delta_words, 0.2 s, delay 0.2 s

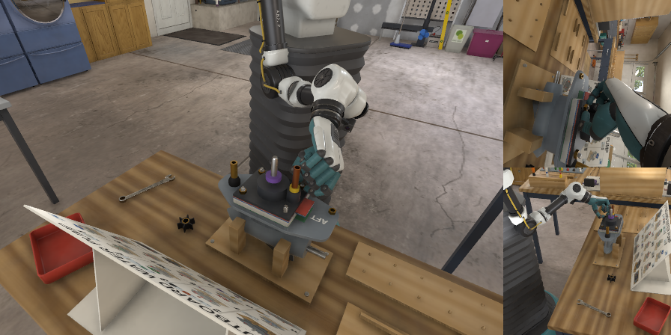R 96 364 411, -65 70 -28, 41 1 -91, 6, tips 18 31 106, 18 62 107, 7 43 71, -10 40 63, -21 39 57. Base. Camera 562, 1 61 79, 100 -1 0

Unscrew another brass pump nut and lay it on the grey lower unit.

R left 1 up 1 away 2 cw 25 tipleft 1 close 6t500505500i500495501m500500504r500500503l500500503 B500500500
